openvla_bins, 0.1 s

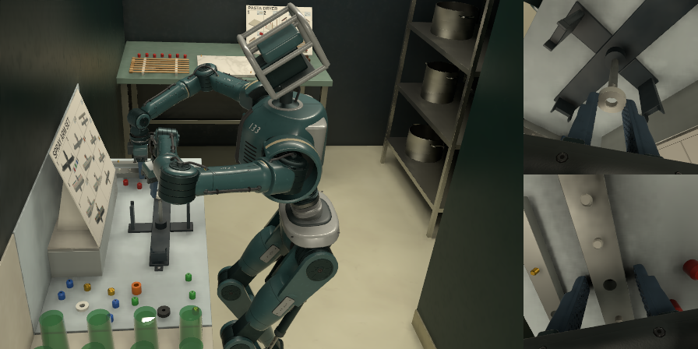R -432 -12 2019, -5 86 51, 16 51 -85, 52. L -309 51 1685, -21 72 66, -80 27 -54, 29. Base. Camera 1043, 6 -86 -50

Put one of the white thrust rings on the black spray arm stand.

128 128 128 128 128 128 121 128 132 130 128 128 128 3 128 128 128
